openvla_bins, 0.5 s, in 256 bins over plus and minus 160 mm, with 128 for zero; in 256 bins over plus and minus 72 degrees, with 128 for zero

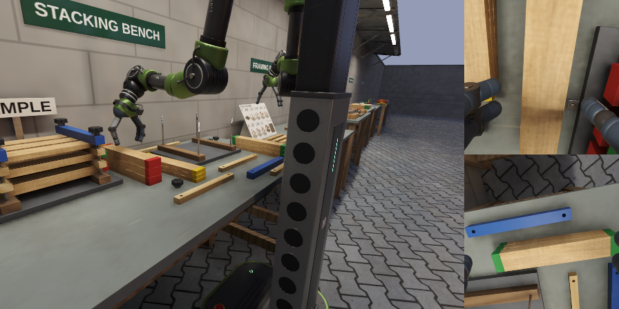R 205 -292 1365, -4 96 28, 77 21 -60, 126, tips 0 -75 146, 12 74 147, -12 74 147. L -395 -57 925, -4 96 28, -56 21 -80, 73, tips 0 45 145, 12 -45 147, -12 -45 147. Base. Camera 354, 4 -96 -28

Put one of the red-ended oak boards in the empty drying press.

128 128 128 128 128 128 255 128 128 128 128 128 128 128 128 128 122 157 138 128 128 128 119 128 121 128 128 134 128 128 134 128 128 128 128
